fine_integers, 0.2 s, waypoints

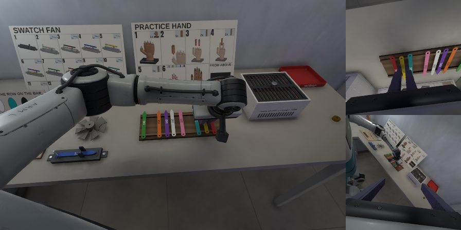R 300 -362 423, 54 56 -64, 83 -47 29, 128. L 556 25 38, 42 17 -89, -37 93 0, 12. Base. Head 17 49. Camera 145 23 516, 63 19 -75, 29 -96 0
30007,-36218,42250,-22290,-15107,-12445,12800,55584,2508,3832,-5028,26312,1180,1240,0,0,0,2994,8488

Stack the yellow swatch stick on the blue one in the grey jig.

30071,-36216,42279,-22290,-15109,-12445,12800,55344,3286,4932,-5028,26312,1173,942,-22,-5,2,2987,8485
